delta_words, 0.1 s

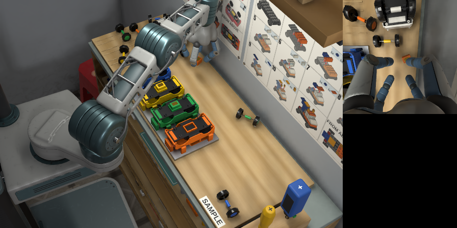R 91 1055 1120, -8 100 6, 96 9 -27, 51, tips 0 -35 158, 34 0 157, 0 35 157, -36 0 157. Base. Camera 1135, 0 78 63, 100 0 0

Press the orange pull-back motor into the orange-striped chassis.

R right 4 down 1 away 15 tipaway 3 cw 1 tipright 7 close 8t500504500i496500500m500496500r505500500 B500500500
